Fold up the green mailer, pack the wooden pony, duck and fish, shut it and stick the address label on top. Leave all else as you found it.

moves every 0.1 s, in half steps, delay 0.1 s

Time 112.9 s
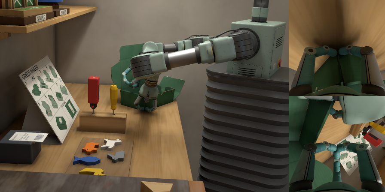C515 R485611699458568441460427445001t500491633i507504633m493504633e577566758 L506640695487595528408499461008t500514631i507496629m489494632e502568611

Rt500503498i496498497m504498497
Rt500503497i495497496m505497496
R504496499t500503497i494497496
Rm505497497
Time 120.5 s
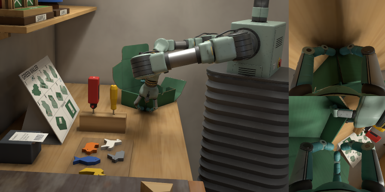C515 R500608720454568443458427447018t500483633i515510633m486509633e595564774 L506640695487595528408499461014t500516630i510494630m487492631e502568611

Ri499499500
Ri499499500
hold
Ri500499500m501499500 Lt500500501i503499501
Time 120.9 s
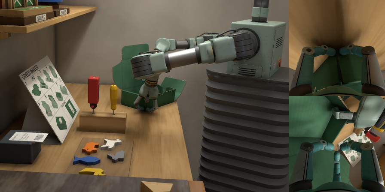C515 R501608721455568442458427447016t500484632i514509633m486509633e596564775 L506640695487595528408499461013t500516630i510494630m487492631e502568611

R506496501t500499500i501500500m499500500 L502498500500502500500t500504501i506497501m496498501
R525494513504498499500i501500500 L502494500498508498500t500504502i507497502
R549492533506496497500t500496500i503501500m496502500 L500490498493516495500t500504501i506497501m495498501
R576490557509496496500i503501500m497502500 L500482498490514492500t500504501i505497501m496498501
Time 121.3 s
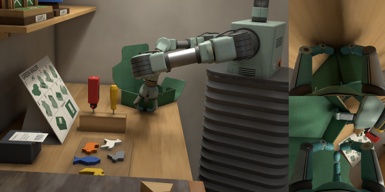C515 R503607722455569443458427446018t500483633i514509633m485508633e597563775 L506640695488595528407499463022t500520632i516491632m484490632e502568611

R596488575514494497500t500496500i503502500m497502500 L502472498490510490500m496498501
R608488585518492497500t500496500i504502500m497502500 L506452497489504488500t500504500i503498500m496498500
R611488589520490498500m497502500 L506432497493502483500
R609490589520490498500t500496500i505503500m496502500 L506412497500502478500i502499500
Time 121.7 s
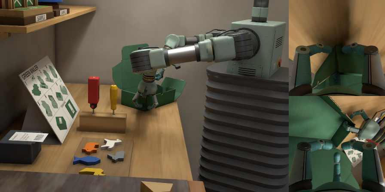C515 R519606735458574447459433438027t500478633i519511633m481511633e610559783 L507635695496597523405503469032t500524632i520488632m479488633e501564613

R607492589522488498500i503502500e591462529 L502402498511504471500t500498500i500500501m501500500
R607494589524486499500t500495500i505503500m495503500 L496412503525504461500t500495499i496502498m505502498
R606496585524486499500t500497500i502501500m497502500 L492430514535500448500t500496500i497501500m503501500
R593502572520488500500t500496500i504502500m496502500 L492450534527478442500t500497499i495503498m504502498
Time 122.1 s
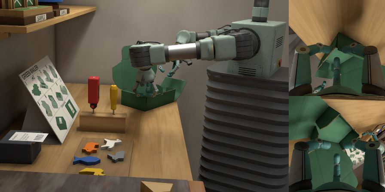C515 R537605751462581455463442427037t500473632i523513633m477513633e627553788 L507620696514595529407523471028t500522632i519489632m481489632e499558609

R576504557518490499500 L497464556513454438500t500493496i490506494m510506494
R564506547514490499500t500496500i503502500m497502500 L502470571498436435500t500501500i500501500m500501500
R562508545516490499500 L502478573494432436500t500497499i495503498m506504498
R577516552518488500500t500496502i504502503m496502503 L491488559502452447500t500501503i501499504m499499504
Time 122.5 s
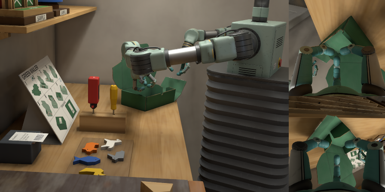C515 R551607762465585461468450420045t500469632i526515633m474515633e641550790 L507613706537582543432555453018t500519630i514492629m486492629e500564610

R593524557525486501500t500497503i504502504m496502504 L479500541513474461500t500497502i499500503m501500503
R599536560529484503500t500495506i505503506m495503506 L472510524516490477500t500497502i499501503m501501503
R591548552529480503500t500497504i503502504m497502504 L474516515514498487500t500496501i497502501m503502501
R571562539529480503500t500496506i504502505m496502505 L483520509509500494500t500495500i496502500m504502500
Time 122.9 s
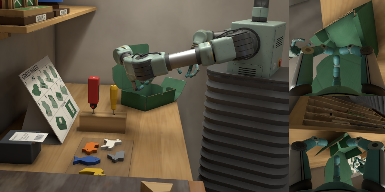C515 R567613773467590472477463410058t500464638i532519639m468519639e657549789 L504613714547570554455572447013t500515633i512493633m488493633e503571616

R548570527527482503500t500497503i502501502m498501502 L491522506t500495500i495503500m505503500
R525564513523486502500t500497503i502501503m498501503 L494524503t500495500i495503500m505503500
R509552502516490501500t500499501i501501502 L498526500t500495500i495503500m505503500
R501530496 L502526498t500495500i495503500m505503500
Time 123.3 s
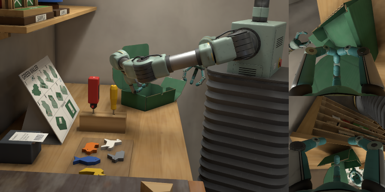C515 R574623777468593481485475404064t500461642i535520642m465520642e661550788 L502617715548568556456573448002t500509633i508496633m492496633e504573618

R499514496504496501500t500499501 L501526496t500498499i496502498m504502498
L504528497t500498498i495503496m505503496
L504530499t500498498m505504496
hold
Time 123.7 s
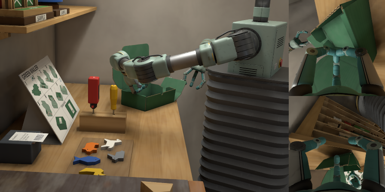C515 R574626777468593482488478403065t500460643i535521643m465520643e660552788 L502618715547569555455572448000t500505632i507495634m493495634e504573619

R498498498 Lt500499499
hold
Lt500500499
hold
Lm505504496
hold
R498498498 Lt500501499
R496500499 Li495504497
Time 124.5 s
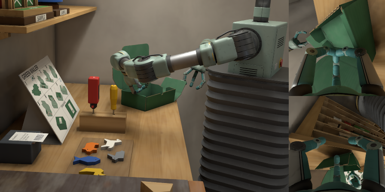C515 R574626777468593482488477403065t500459643i535521643m465520643e660552788 L502619715546570555455571447000t500504632i507494634m493494634e504573619

R494500499
Lm504504497
Li496503497
Lt500502499
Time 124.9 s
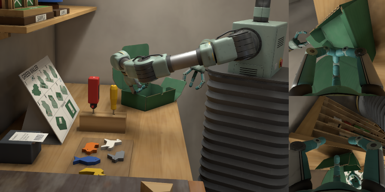C515 R573627777468593482488477403065t500459643i535521643m465520643e659552788 L502619715546570555455571447000t500504632i507494634m493494634e504573619

Lm504503497
hold
R491502487 Lm504503497
R468514463496500503500e466506505
R450510442493500505500
R442478434488498511500 Li496502497
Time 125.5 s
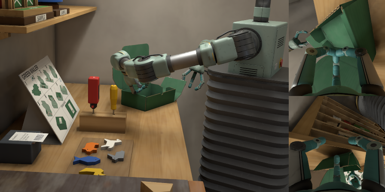C515 R571628774467592481488476404065t500459643i535521643m465520643e658552789 L502618715546570555454571447000t500504632i507494634m493494634e504573619

R442450434485498515500
R444446433482496522500 Lt500502499
R444462431481494528500
R444478429481494530500
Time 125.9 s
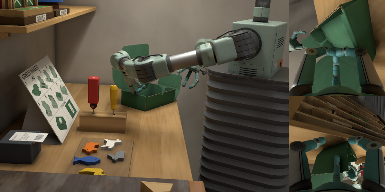C515 R561621762459587473492467406065t500459643i535521643m465520643e652553789 L502618715546570555455571447000t500504631i507494633m493494633e504573619

R441488428481494530500
R439492428485494529500
R441498428492494524500m499501500
R442502432503498514500 Lt500503500
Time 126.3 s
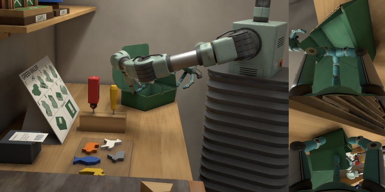C515 R550619750446575463502457410065t500459643i535521643m465520643e649557789 L502618715546570555454571446000t500504631i507494633m493494633e504573619

R451504444509502504500e436512498
R468502463508502500500
R484502483m498503501
Li496502498
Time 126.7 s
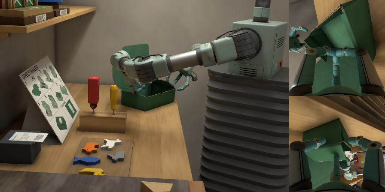C515 R543619742442574466504461408064t500459643i535521643m466519642e640560789 L502618715546570555454571447000t500505631i507494633m493494633e504573619

hold
Rm498503501 Lm503502498
R497500496502500500500m498503501
R492506489513504493500
R482514481526508487500m498503501
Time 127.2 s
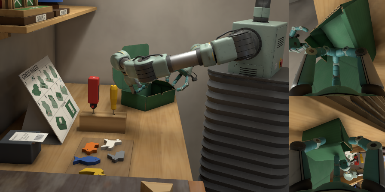C515 R543620742442574466504461408065t500459643i535521643m465520642e639560789 L502618715546570555454571447000t500505631i507494633m493494633e504573619

R478522480535512479500
R479524484538514476500t500501498i499499498m501501499
R484528489540516474500t500503499i496498499m505497499
R487532494539518470500t500508498i490494497m511493497
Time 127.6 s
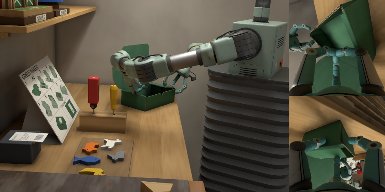C515 R540623739448584482496476403066t500460643i535520642m464522643e628561787 L502618715546570555454571447000t500505631i507494633m493494633e504573619

R491534498536518466500t500511497i486492495m515490495
R494536501534516463500t500505498i494496497m507494497e387478463
R496536501531514461500t500501499i501500500m501499499e388474457
R496540503529514460500t500501499i503500501
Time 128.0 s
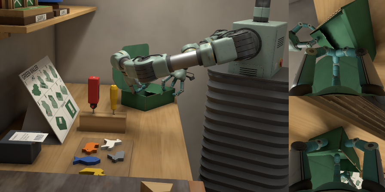C515 R539628739464593505484499401046t500466640i525515638m474516639e611559783 L502618715546570555454571447000t500505631i507494633m493494633e504573619

R501538504527514462500t500502498i501499499m499501499
R505538503528512464500t500501498i499500498 Li497502498
R509532504525510469500m503498497
R511526504521508473500t500500498i499500498
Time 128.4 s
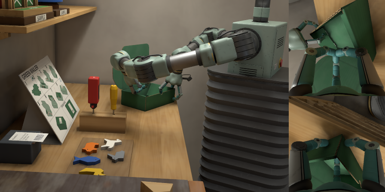C515 R540635740486596522479519404048t500468638i527515638m472517638e594556775 L502618715546570555454571447000t500504631i507494633m493494633e504573619

R511516504516506479500t500501498i499499498
R513508502511504482500i499499498m502498498
R510504500506504489500t500501499i499499498m502498498
R512502500503502493500t500501498m503498497
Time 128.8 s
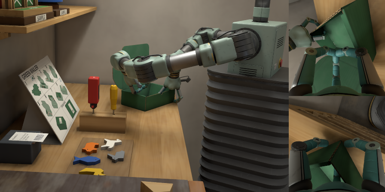C515 R542638741500594533478532408045t500468636i525514636m473516636e585555769 L502618715546570555454571447000t500504631i507494633m493493633e504573619

R513502502t500501499
Ri500500499
R511502502496500503500
R511502502491498506500
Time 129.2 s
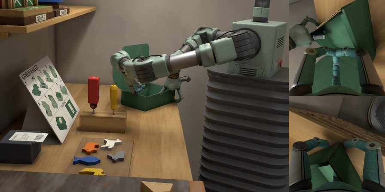C515 R543638740502594534479534408046t500469635i524514634m470517635e584555768 L502618715546570555454571447000t500504631i507494633m493493633e504573619

R509500502484496511500
R507500503479494516500
R505500503476494521500
R505500503474494523500t500501499i498499497m508495495
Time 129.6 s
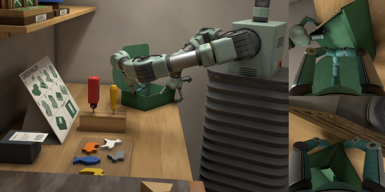C515 R544639740497596527479526406046t500469635i524514634m471517635e590556772 L502618715546570555454571447000t500504631i507494633m493493633e504573619

R503500504474494521500t500503496
R503498504476494521500
R503498504478494521500t500505497i496498499m508494497
R503498504478494521500t500505499i496498499m508494497
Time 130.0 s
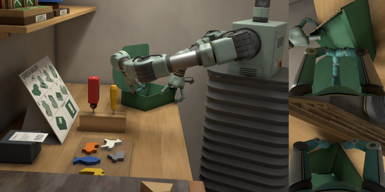C515 R544639740484598513480510402040t500472632i522513631m474516632e602560779 L502618715546570555454571447000t500504631i507494633m493493633e504573619

R503498504477494519500i495497499m509494497
R503500504479494516500t500503500i496498499m509494496
R503500504481494516500t500503499i496498498m509493495
R503498504481496516500t500504499i496498498m510493495 Li497502498
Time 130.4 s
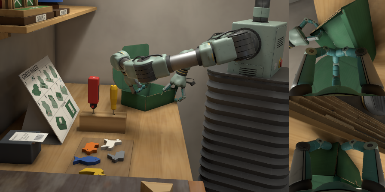C515 R543639740473596500484495401030t500477631i517510630m478514632e612564782 L502618715546570555454571447000t500504631i507494633m493493633e504573619

R505498503481496516500t500504498i496497498m511492494e551512512 Lm504503498
R505498503481496516500t500505499i496497499m512492494
R505498503483496516500i496497499m513490493
R505498503485496515500t500506498i496497498m513490491
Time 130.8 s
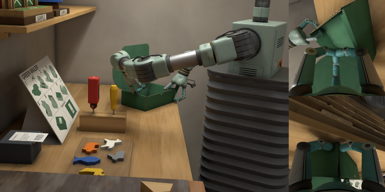C515 R543639740465593489487484402025t500479630i513508628m479514633e620566784 L502618715546570555454571447000t500504631i507494633m493493633e504573619

Ri495497497m514489490
Rm515489489
R502498502496500503500t500506498i494496497m516488488
Rt500507497i494496496m516488487
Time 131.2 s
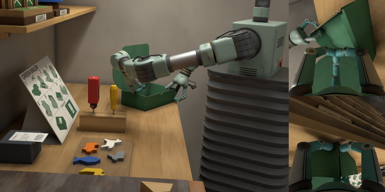C515 R543639740460590483490477403024t500480630i513508628m479514634e625567785 L502618715546570555454571447000t500504631i507494633m493493633e504573619

Ri493495495m517487486
hold
Rt500508496i492495494m518486485
hold
R500500500506500497500t500509496i491494494m519486484
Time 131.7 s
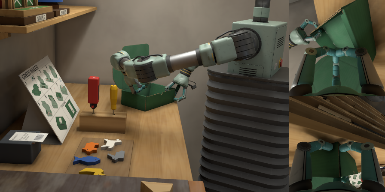C515 R543639740460590482490476403024t500480630i513508628m479514634e625567785 L502618715546570555454571447000t500504631i507494633m493493633e504573619

R498502498521504482500t500510496i490493493m520485483
R497502496537510468500t500506498i494496496m513490491
R499504494549514458500t500501499i499499499m503498499e362458462
R499506494554516455500t500499499i501501500m499500501
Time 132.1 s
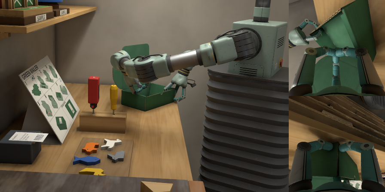C515 R543639740470595495485491402023t500480631i513507629m480514633e618566784 L502618715546570555454571447000t500504631i507494633m493493633e504573619

R501506496556516452500i501502500m498500501
R500500498553514457500t500501501i502501503m503494497
R498496500542512465500t500504500i498499501m509491494
R499496504530508476500t500509497i493495497m515488491
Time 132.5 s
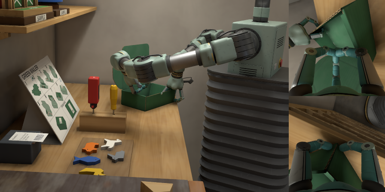C515 R544640739496596527479525406028t500478632i514508630m478517634e593558774 L502618715546570555454571447000t500504631i507494633m493493633e504573619

R499496506516506487500t500515491i486492490m521484485
R499498506t500520486i482489484m526481478
R499498506m523483481
R497498505496498503500t500518487m513489491
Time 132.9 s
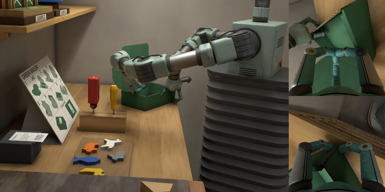C515 R544639740505593536478536409012t500482631i509508628m490508627e584556767 L502618715546570555454571447000t500504631i507494633m493493633e504573619

R496496503493498507500t500516488i484486485m510495495
R496496503490496510500m509497496
R496496503488496512500i485484484m510497496
R496496501486496513500
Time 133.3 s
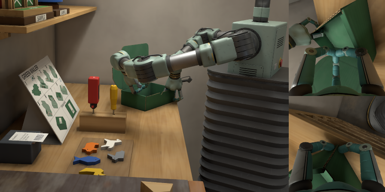C515 R544639741502595532479532408010t500484631i508508628m491505627e586556769 L502618715546570555454571447000t500504631i507494633m493493633e504573619

R496496501486496513500
R498498500486496513500t500515487i485485483m512498493
R498498500486496513500
R498496498486496513500
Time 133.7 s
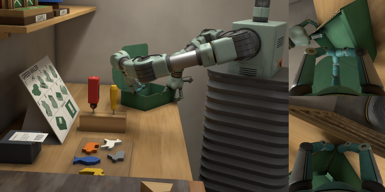C515 R544639741494597524479523405008t500485631i508505628m489506629e592558774 L502618715546570555454571447000t500504631i507494633m493493633e504573619

R500496498488496512500
R500496498488496512500
R500496498486496511500m514499491
R498496498486496511500i487489486m516499489
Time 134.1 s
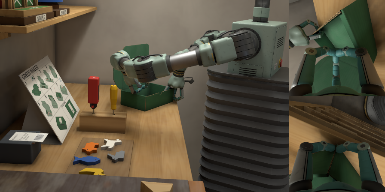C515 R544639741487598517479514403007t500486629i507502626m487506631e598559777 L501618715546570555454571447000t500505631i507494633m493493633e504573619

R497496496486494511500t500512489i487491488
R497496496486494513500i488491489m518498487
R497496494486494513500
R497496494488494512500
